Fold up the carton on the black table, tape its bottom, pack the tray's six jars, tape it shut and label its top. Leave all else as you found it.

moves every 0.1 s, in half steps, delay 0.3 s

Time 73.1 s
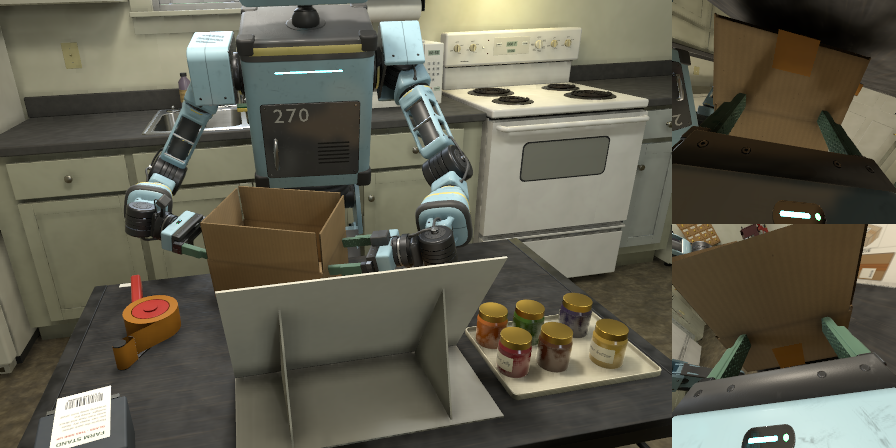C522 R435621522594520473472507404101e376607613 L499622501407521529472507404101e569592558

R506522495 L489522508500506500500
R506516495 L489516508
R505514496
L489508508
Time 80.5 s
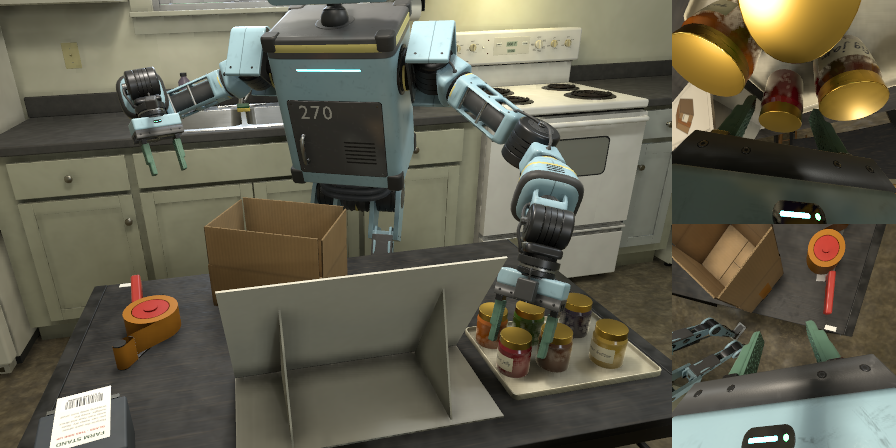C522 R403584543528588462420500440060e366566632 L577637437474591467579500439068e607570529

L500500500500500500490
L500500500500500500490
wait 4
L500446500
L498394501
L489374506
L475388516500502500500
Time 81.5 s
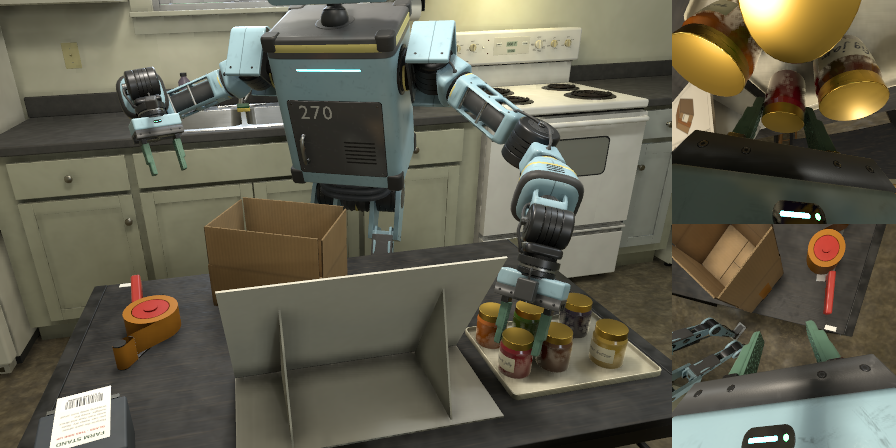C522 R403584543528588462420500440060e366566632 L577637437474591467579500439054e607570529

L453408530500514500500
L432428543498526501500
L413444554498532501500
L404450561500532500500
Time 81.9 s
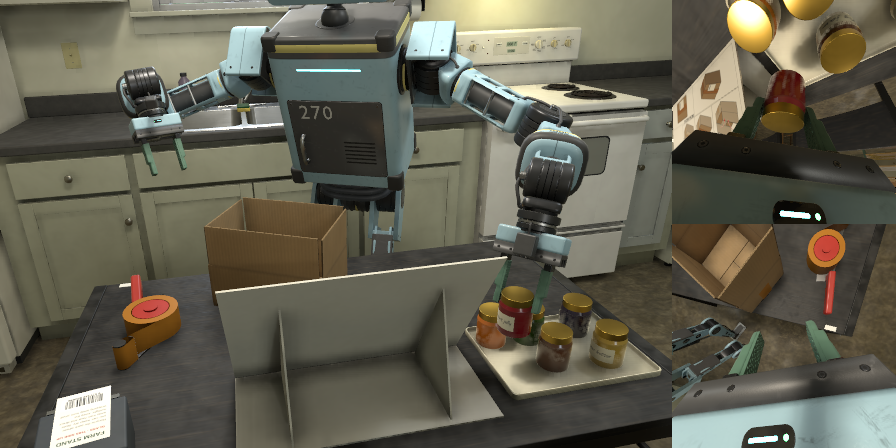C522 R403584543528588462420500440060e366566632 L574614439474591467579500438054e614561530

L399454565500532500500
L396456564501532502500
L398456563501532502500
L397454566500532500500
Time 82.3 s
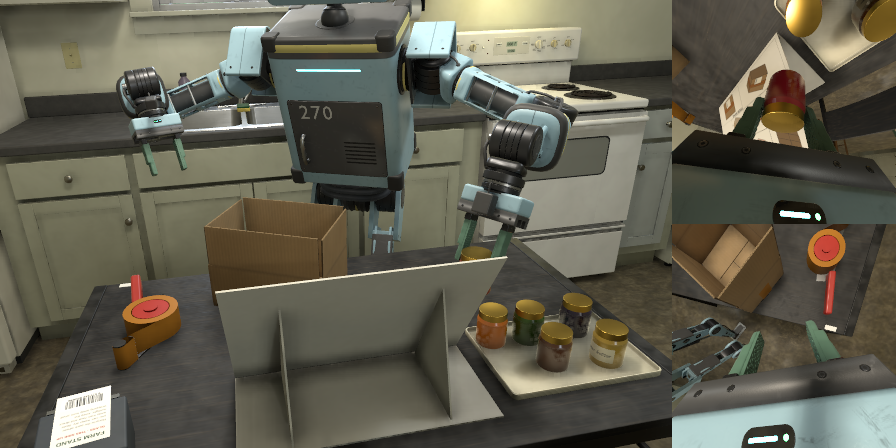C522 R403584543528588462420500440060e366566632 L556601450468591473564499423054e615558530

L399454565500532500500
L399456565500532500500
L399460565501532502500
L400464566501532502500
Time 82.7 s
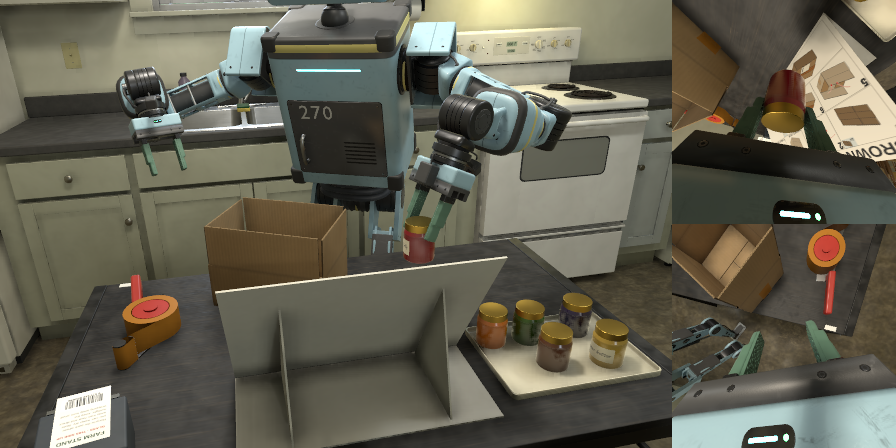C522 R403584543528588462420500440060e366566632 L534591464462591481543500410054e610558525

L397474569500530500500
L397484569500526500500
L395492570500526500500
L395496570500526500500
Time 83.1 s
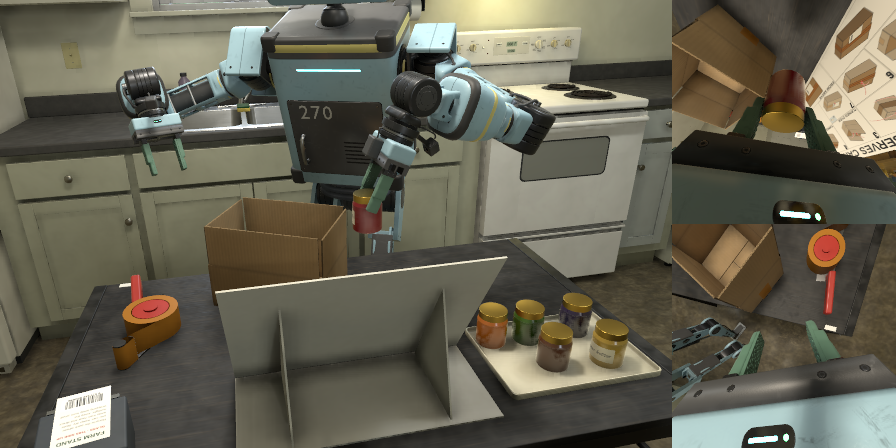C522 R403584543528588462420500440060e366566632 L511582478459591492520500402054e597557518

L397498569500526500500
L395498570501526502500
L395498570501524502500
L397500569498524501500
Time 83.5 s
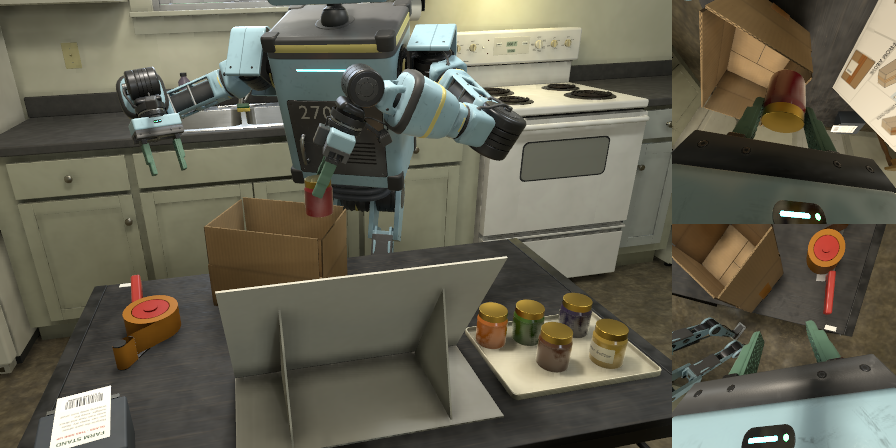C522 R403584543528588462420500440060e366566632 L488580493458591500500500400054e580558513

L399502569498526501500
L406512564500524500500
L429540545500516500500
L455572526
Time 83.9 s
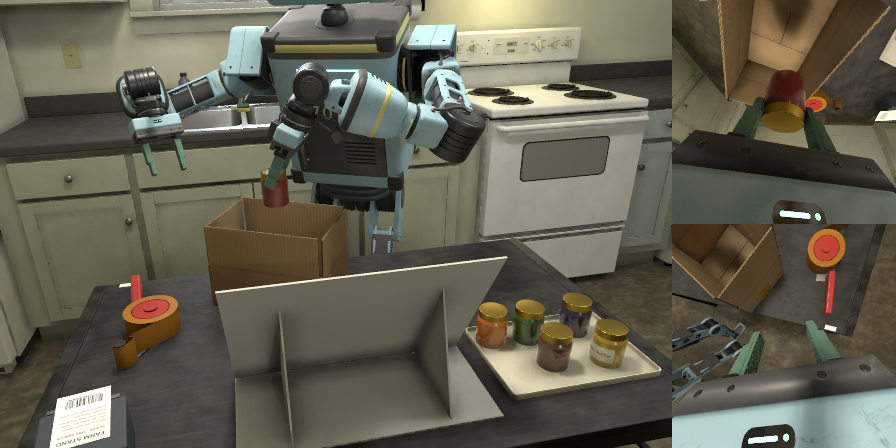C522 R403584543528588462420500440060e366566632 L465580508459591508481500402054e559558512

L474596512501502502500
L482604506
L486608505
L489604506
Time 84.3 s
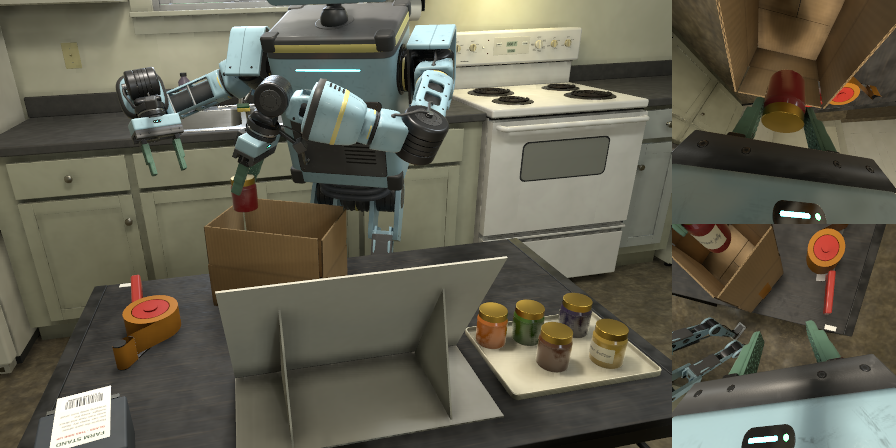C522 R403584543528588462420500440060e366566632 L448589519461591513468500405054e544561515

L494602502
L499596498
L502586499
L503570500
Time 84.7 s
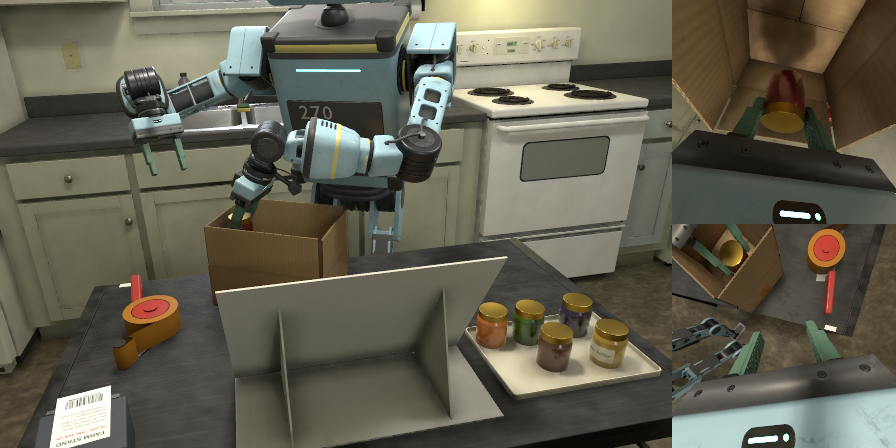C522 R403584543528588462420500440060e366566632 L444613520460591514468500405054e542571520

L501548502
L500530500
L500516500
L500506500
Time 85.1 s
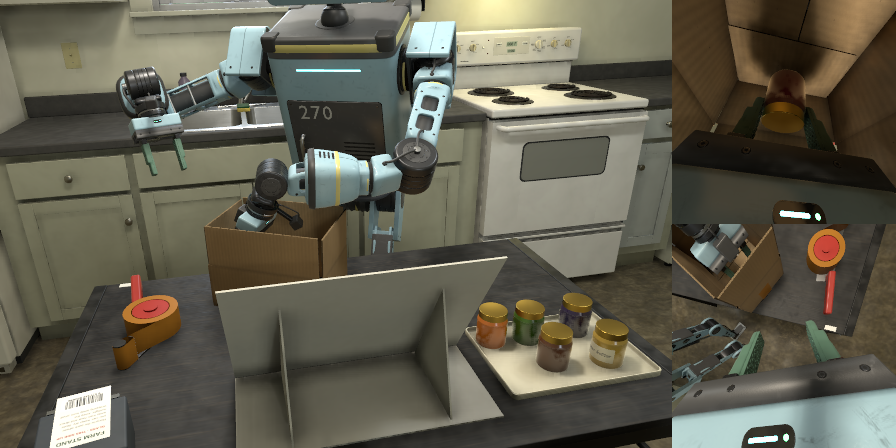C522 R403584543528588462420500440060e366566632 L444632520460591514468500405054e542579524

hold
hold
L500502500500500500510
hold
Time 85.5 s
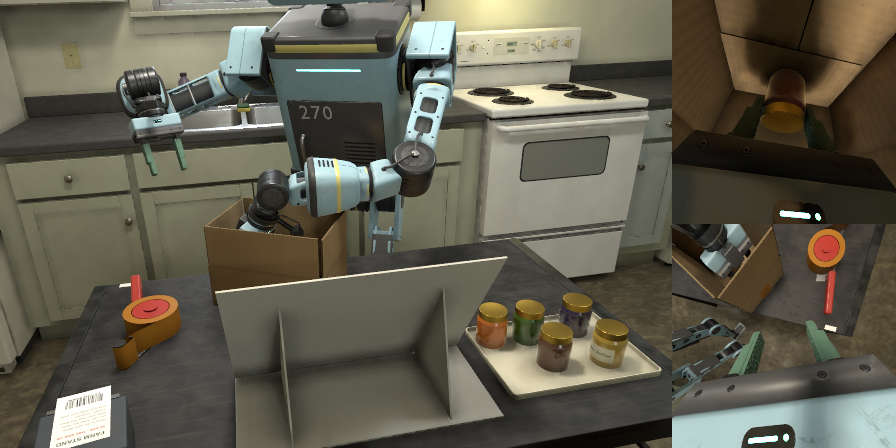C522 R403584543528588462420500440060e366566632 L444636520460591514468500405054e542581525

L500502500
hold
L502472499
L502424499
L505388496
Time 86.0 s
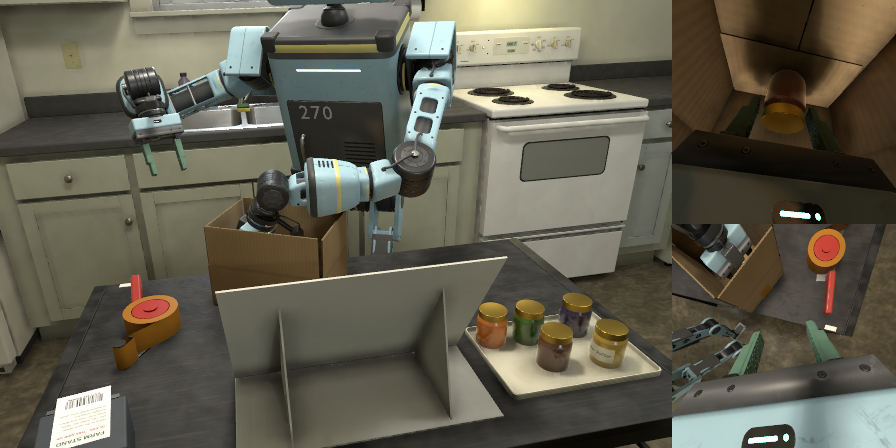C522 R403584543528588462420500440060e366566632 L444636520460591514468500405064e542581525

L510378497
L516380495
L516382495500500500500
L526392491
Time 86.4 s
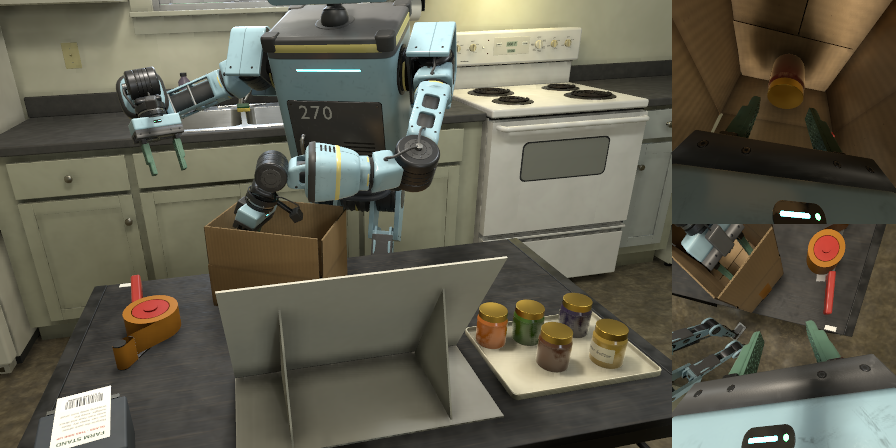C522 R403584543528588462420500440060e366566632 L445622520460591514468500405064e543575521

L539412486499500496500
L562442476497502492500
L587476463494504489500
L607498453494504485500
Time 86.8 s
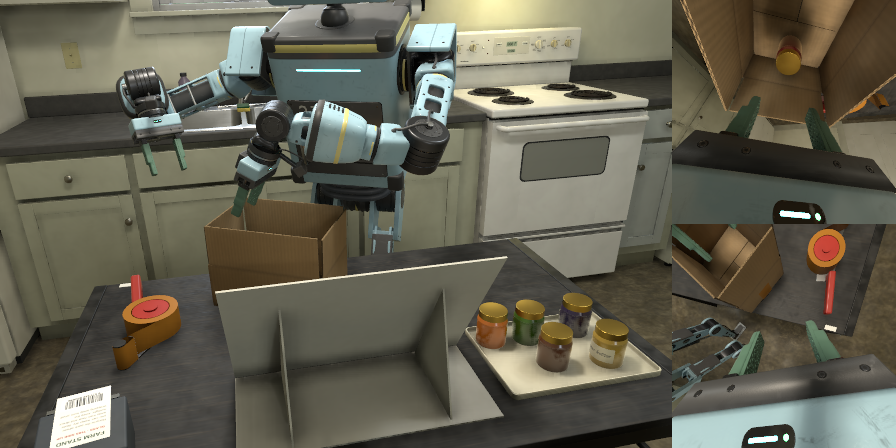C522 R403584543528588462420500440060e366566632 L449596518460591513468500405064e546564515

L614508453495504484500
L614510453494504485500
L614512453493504483500
L614510453493506483500
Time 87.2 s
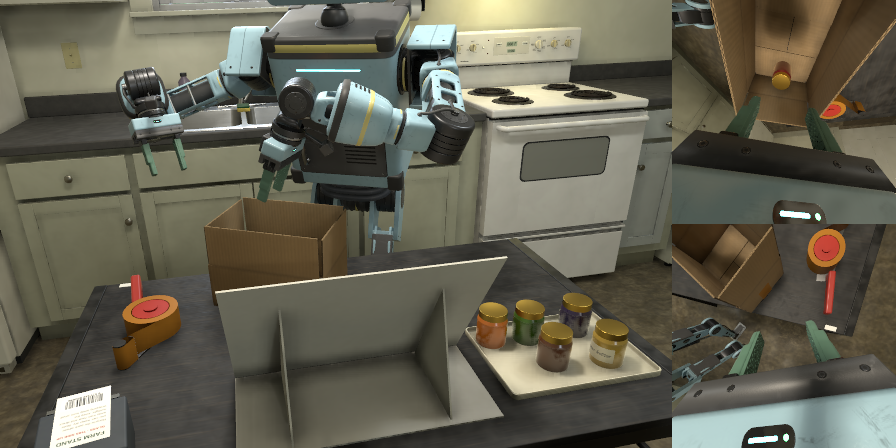C522 R403584543528588462420500440060e366566632 L467589511468594510466499406064e559558512

L614510453494506485500
L616512452494504485512
L614514453493504483500
L614518453494504482500
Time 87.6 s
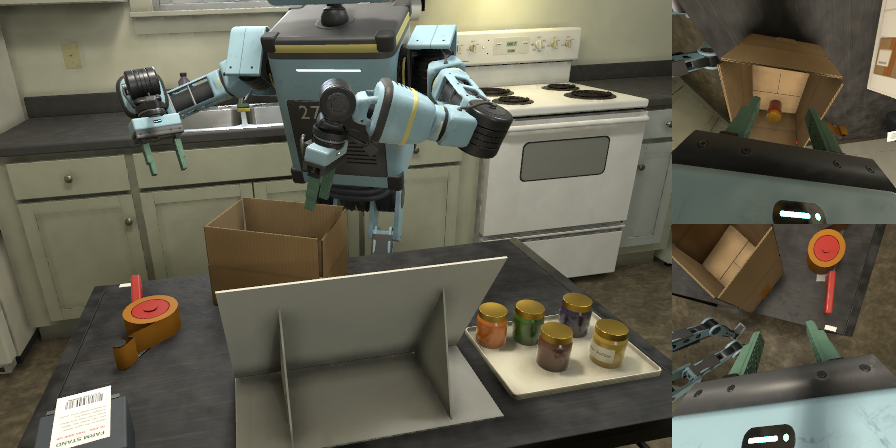C522 R403584543528588462420500440060e366566632 L493591501479598506463498407064e578556512

L613522454494502485500
L613526454495502486500
L611528455495504486500
L612528452494504485500
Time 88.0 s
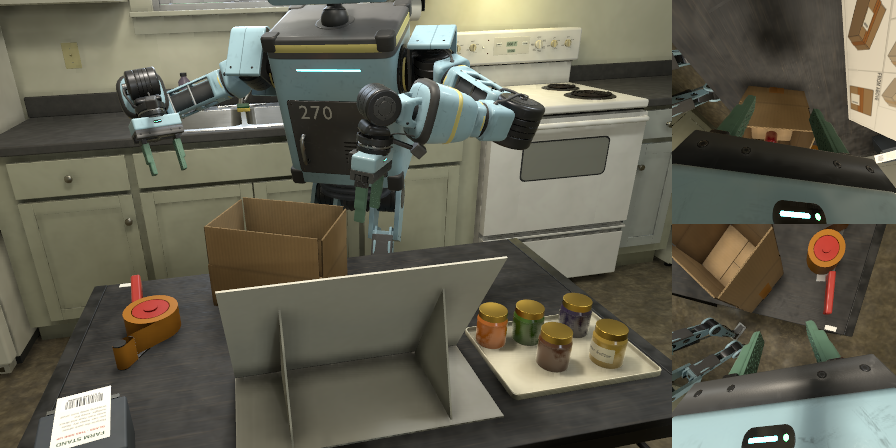C522 R403584543528588462420500440060e366566632 L518594491491600502459498409076e594553516

L610528454492504486500
L613530454493504488500
L611530455495502486500
L612528452494502485500
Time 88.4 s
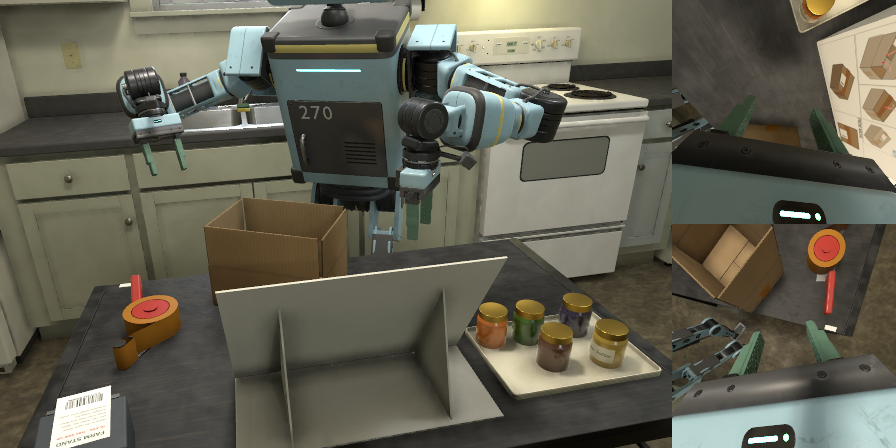C522 R403584543528588462420500440060e366566632 L543600481502600498457499410076e608552523

L610530454492504486500
L608528458493504488500
L604526458493504488500
L579520466494502489500
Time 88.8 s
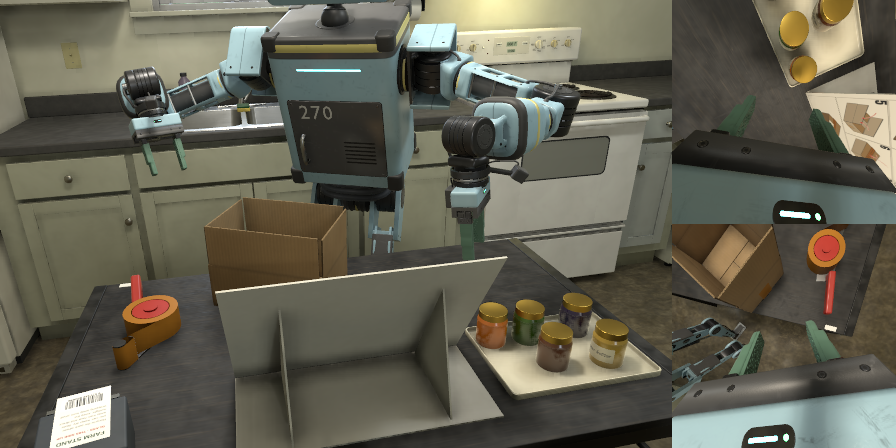C522 R403584543528588462420500440060e366566632 L568607471512599493455499411076e617551529

L543512481
L514502492
hold
L500500500
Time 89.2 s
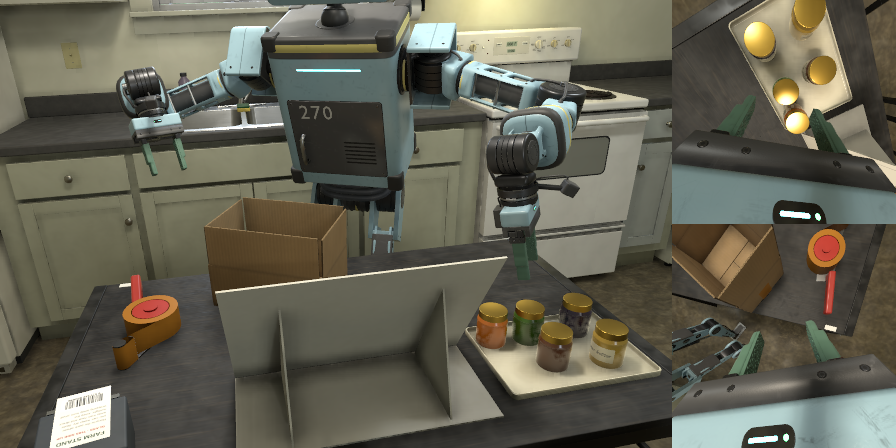C522 R403584543528588462420500440060e366566632 L590612463520597489452500412076e621551533

hold
hold
L498530497
L495560494
L497574492
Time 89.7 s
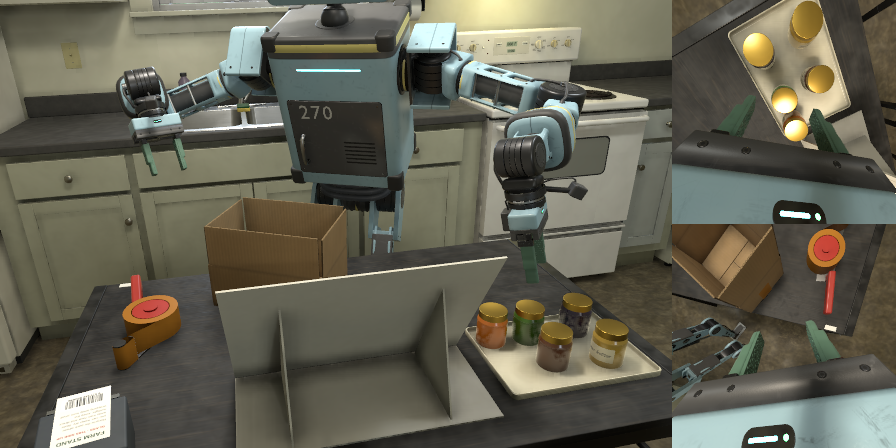C522 R403584543528588462420500440060e366566632 L592613462521597488452500412076e621551533

L498568491
L496558495
L498544497
L499536498
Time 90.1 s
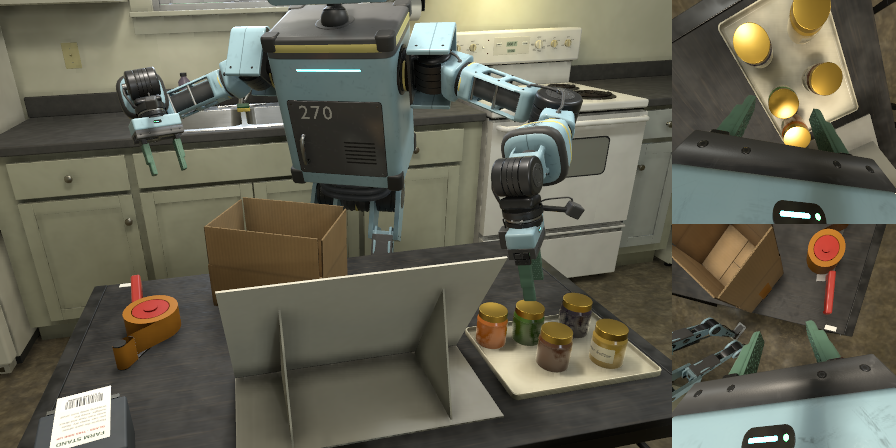C522 R403584543528588462420500440060e366566632 L592623461521597489452500412076e619555532

L500532500
L501520502
hold
L500500500
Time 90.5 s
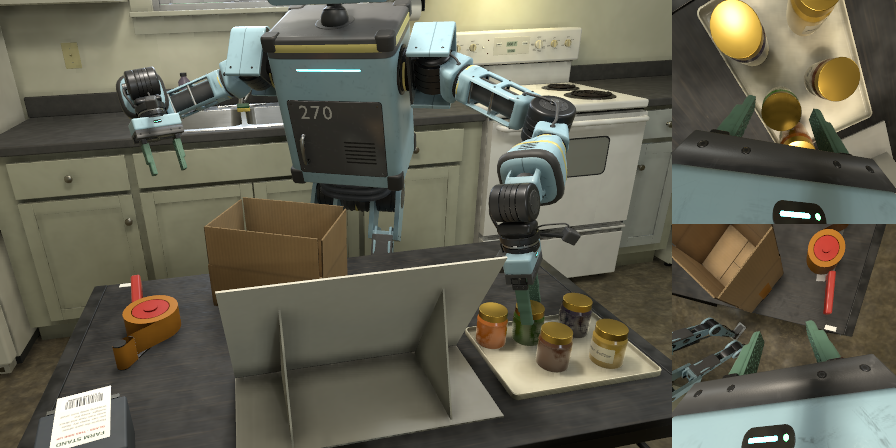C522 R403584543528588462420500440060e366566632 L591634460521597489452500412076e616559531

L500500500500500500460
L500500500500500500460
L500500500500500500460
L500500500500500500460
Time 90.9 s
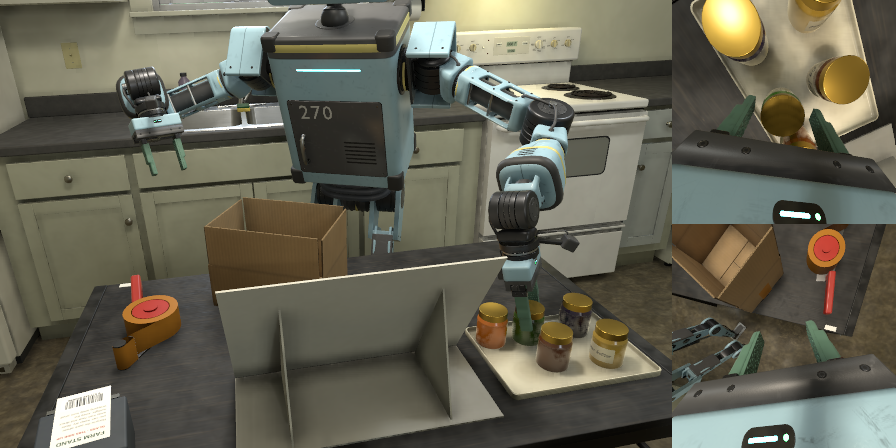C522 R403584543528588462420500440060e366566632 L591637460521597488452500412076e615560531

L500500500500500500490
L500500500500500500490
L500500500500500500490
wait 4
L500448500e512472499
L498398501
L488378504
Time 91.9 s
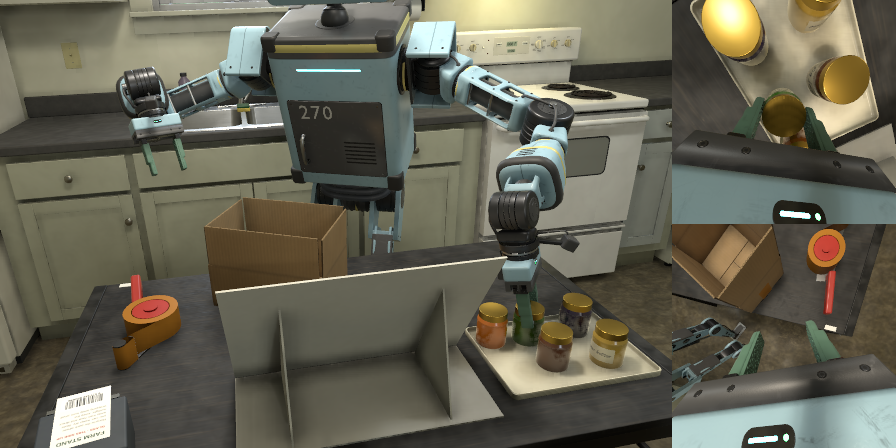C522 R403584543528588462420500440060e366566632 L591637460521597488452500412054e615560531

L475392513
L453408520
L433430530500496500500
L414444539
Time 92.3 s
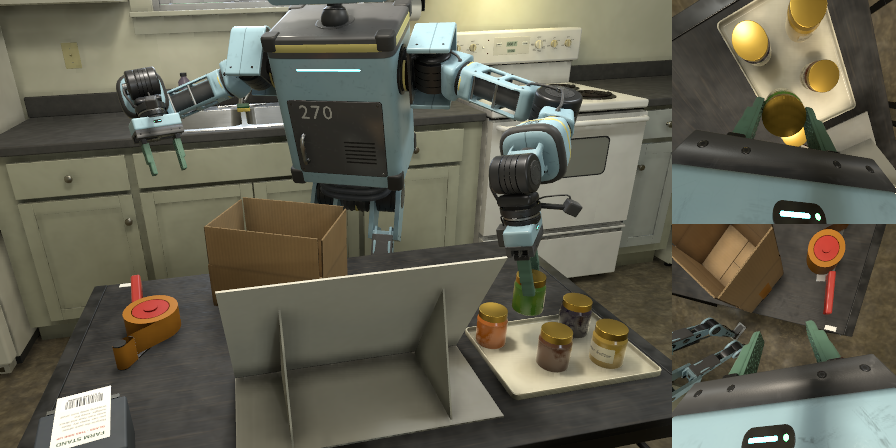C522 R403584543528588462420500440060e366566632 L589617461521597488452500412054e619553531

L400452544500496500500
L396458547500496500500
L394460548502496499500
L396458547500496500500e444488462
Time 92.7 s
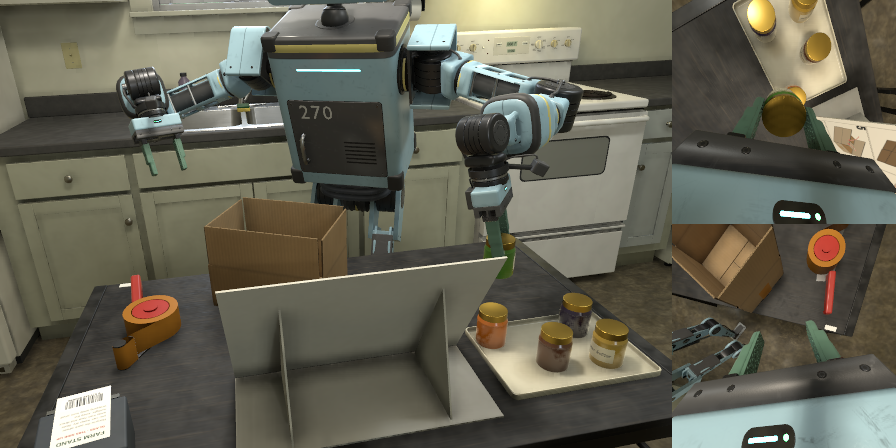C522 R403584543528588462420500440060e366566632 L574602468521597489454500411054e617549529

L393458547500496500500e440464460
L396458547500496500500e438442459
L396458547500496500500e430430462
L396460547501494502500e425430469
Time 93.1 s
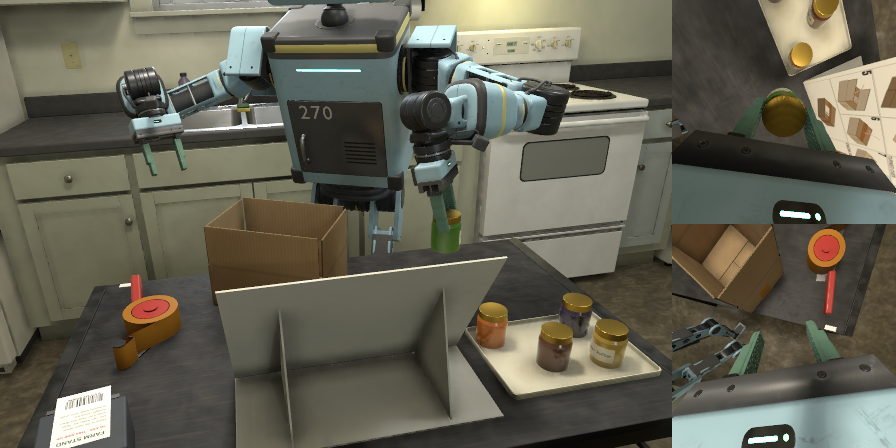C522 R403584543528588462420500440060e366566632 L550593478522597489457500410054e607549522

L394460548e417432475
L395470550500496500500e410444479
L394478548500494500500e402452485
L391486548500494500500e398470490
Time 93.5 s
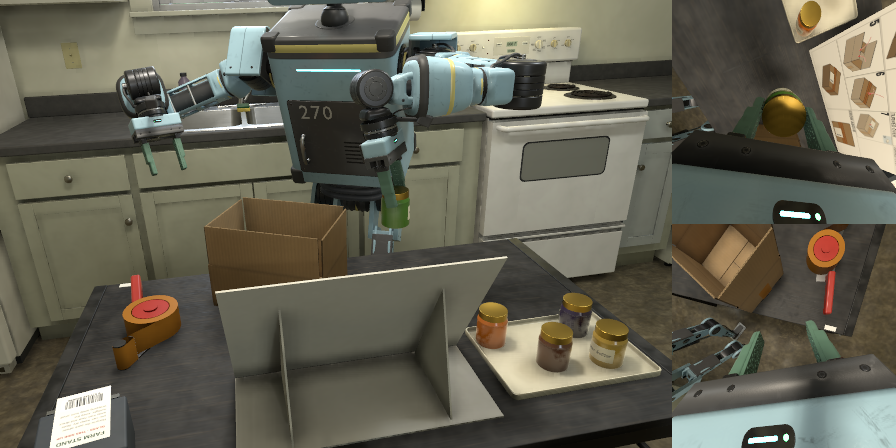C522 R403583543528588462420500440060e366566632 L527585488522597490460500408054e592535513

L390494549500494500500e395490496
L397506546500492500500e398504500
L410518539501492502500e412510505
L446548525
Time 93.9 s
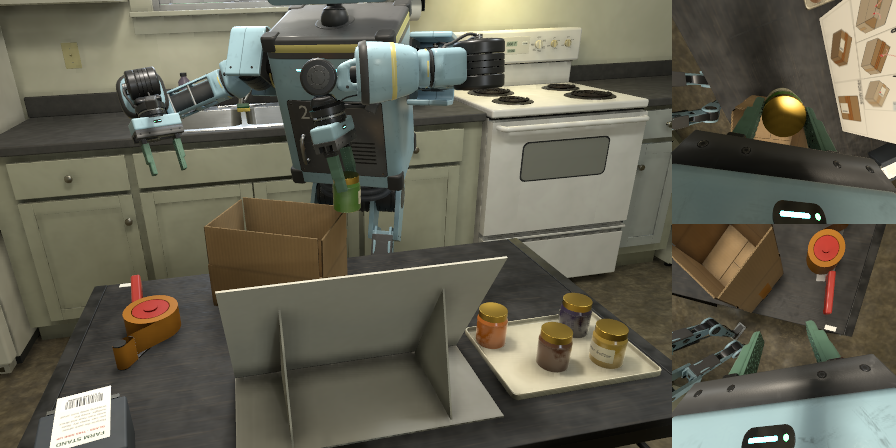C522 R403584543528588462420500440060e366566632 L503581498523597491464500407054e570525509

L484576509498500501500
L509596496
L517602493
L517602493
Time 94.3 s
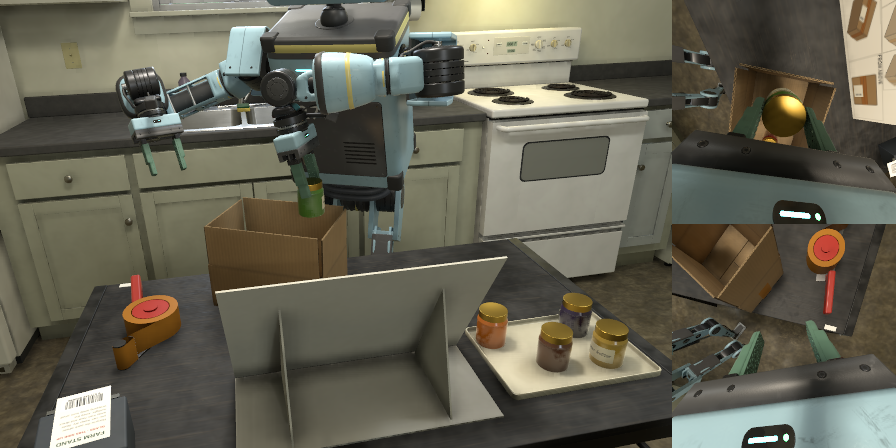C522 R402584543528588462420500440060e366566632 L487588505523597493468500405054e552527510

L512600496
L506596498
L503592500
L500578500
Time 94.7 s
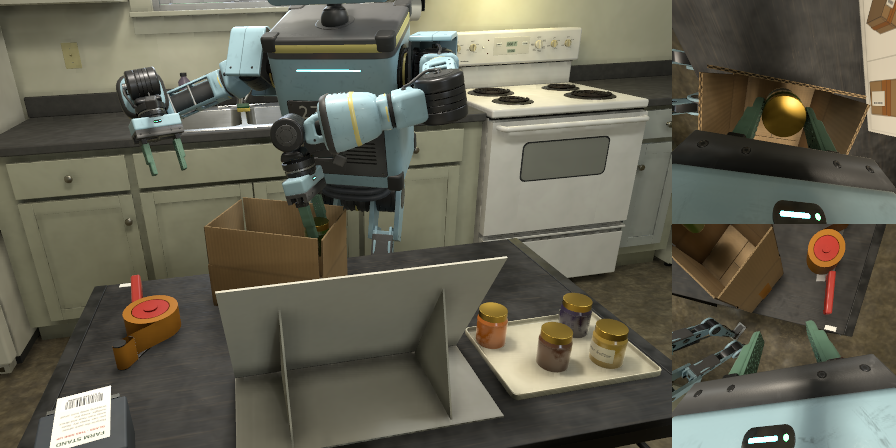C522 R403584543528588462420500440060e366566632 L491611504523597492468500405054e553539509

L500564500
L500546500
L500530500
L500514500
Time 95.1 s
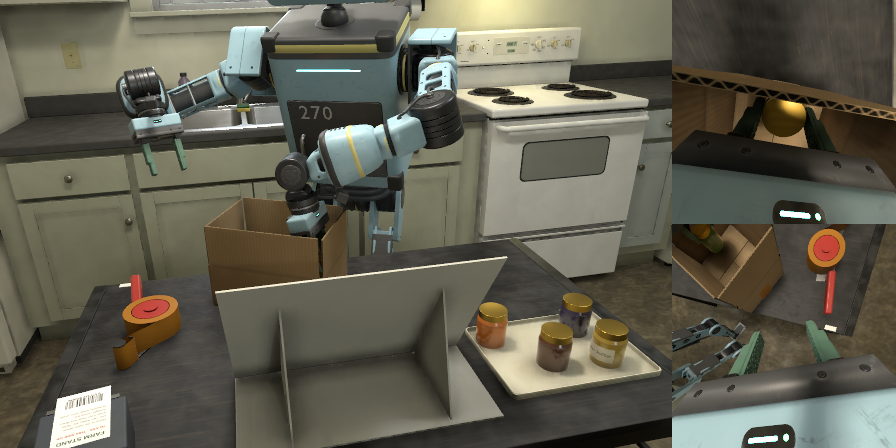C522 R403584543528588462420500440060e366566632 L491630504523597492468500405054e552550511

L500506503
hold
hold
L500498500
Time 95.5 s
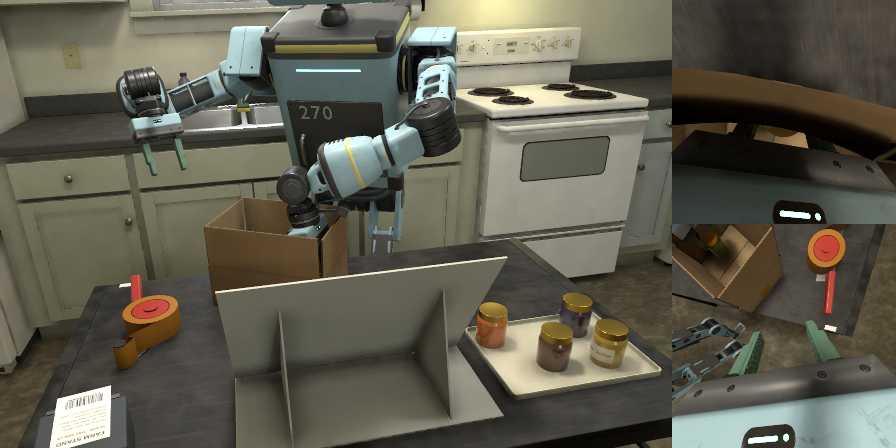C522 R403584543528588462420500440060e366566632 L491636504523597492468499405054e550555512

hold
hold
hold
L500500500500500500510
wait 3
L500482500
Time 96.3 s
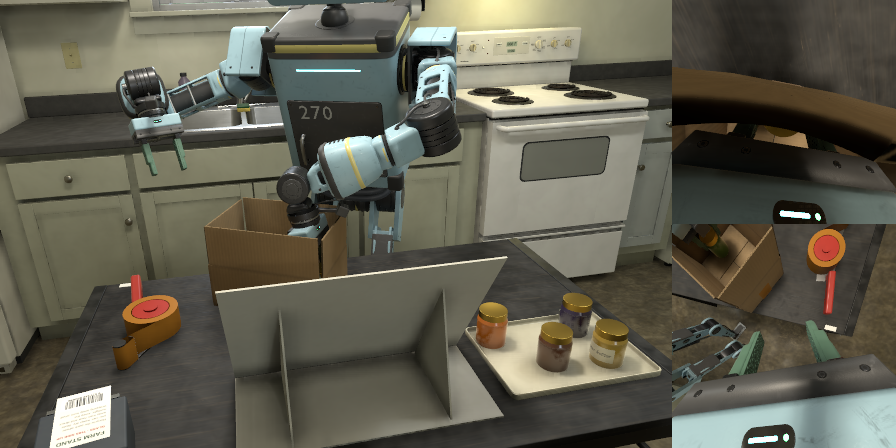C522 R403584543528588462420500440060e366566632 L491636504523597492468500405055e550555512

L498436501
L494394502
L491380504
L486382508
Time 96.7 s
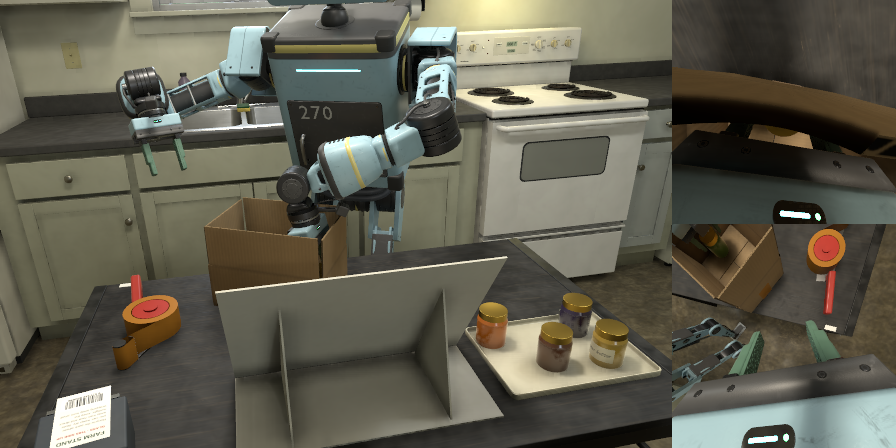C522 R403584543528588462420500440060e366566632 L491635504523597492468500405064e551554511

L483382507
L491390502502502499500
L510412493502508499500
L537442480500518500500
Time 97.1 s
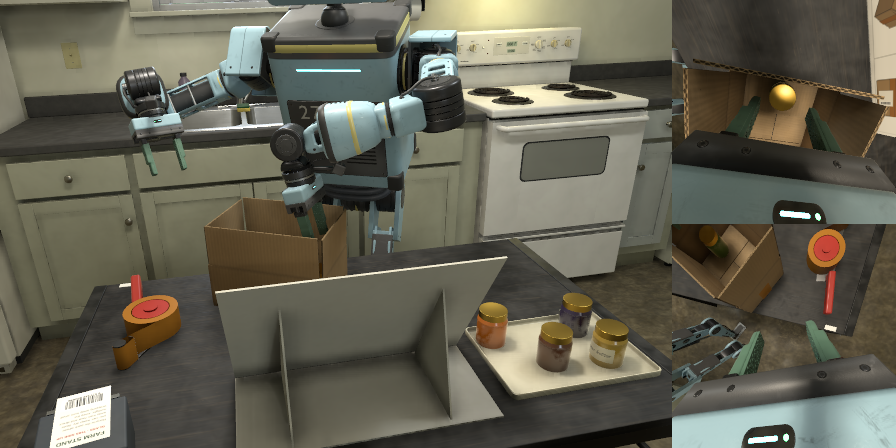C522 R403584543528588462420500440060e366566632 L489610505522597492468499405064e552541509

L571476462500530500500
L596504452500540500500
L605516447500544500500e612500504
L607518446500540500512e611498512
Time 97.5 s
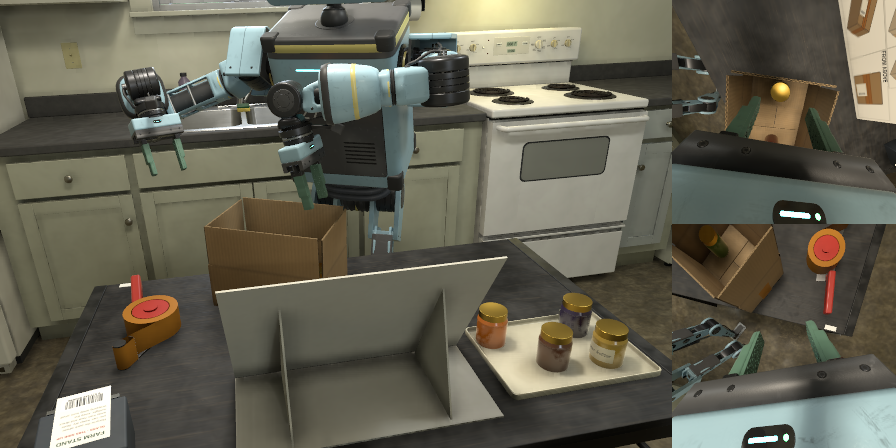C522 R403584543528588462420500440060e366566632 L491590503522597490461500408064e556531509

L608518448499530498500
L606520449500522497500
L605520447502516499500
L607522446500514500500
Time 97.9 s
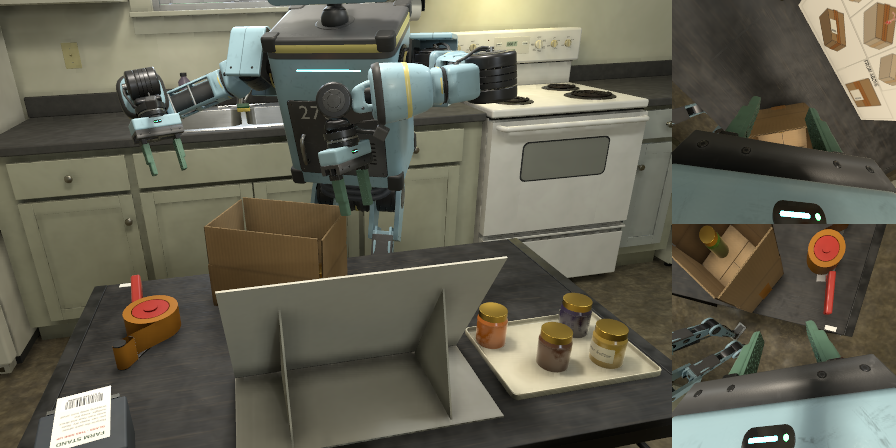C522 R403584543528588462420500440060e366566632 L514593492518597484435499424066e580530510

L607522446500514500500
L607520446500512500500
L607520446500512500500e564502540
L608520448499514498500
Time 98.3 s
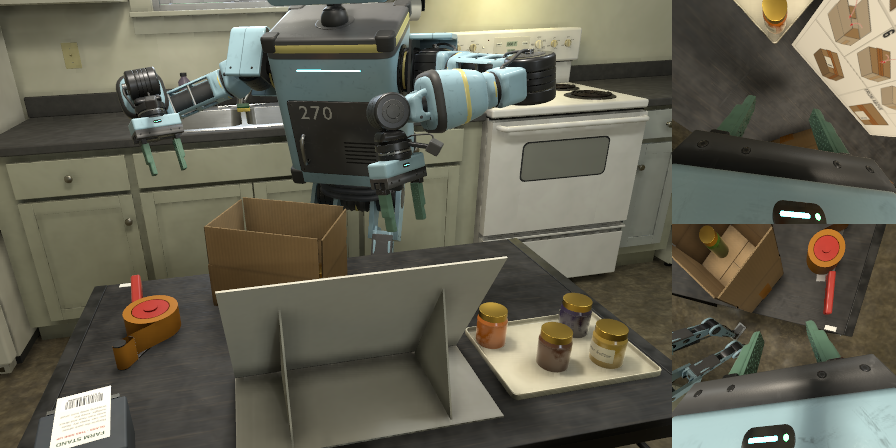C522 R403584543528588462420500440060e366566632 L537597481516597482425500434076e601533517

L607520446499514498500
L605522447500512500500
L605520447500512500500
L605518447500514500500
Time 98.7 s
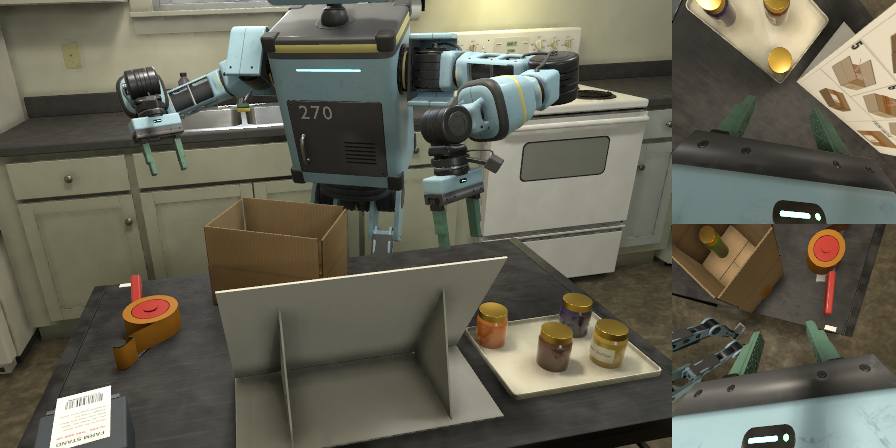C522 R403583543528588462420500440060e366566632 L561601470514597480419500442076e615534525

L605520447500514500500
L605520447497512500500
L605520447497512500500e501502502
L604520448500514500500
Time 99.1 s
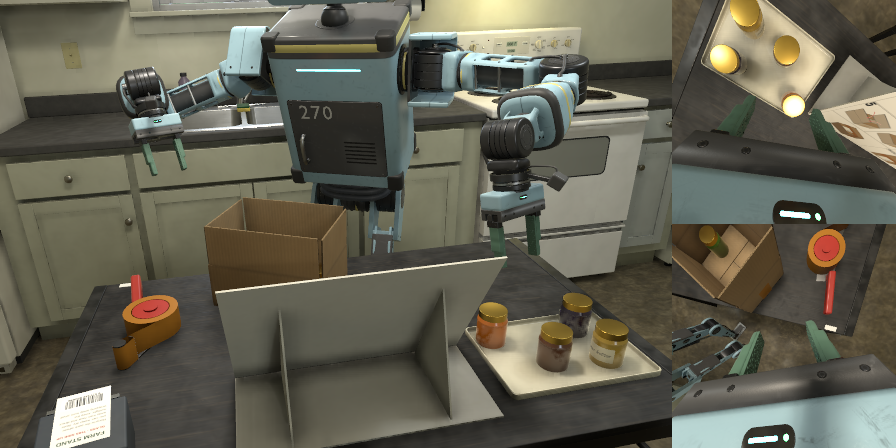C522 R403584543528588462420500440060e366566632 L585606458512597480413500450076e622537531

L598518450500514500500
L582516459499510498500
L547510476499506498500
L517504490
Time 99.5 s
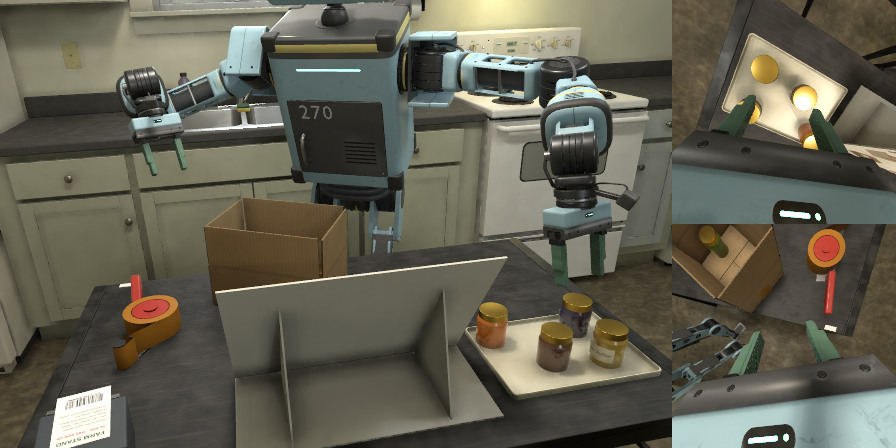C522 R403583543528588462420500440060e366566632 L609611447509597478409500459076e622538532

hold
hold
hold
hold
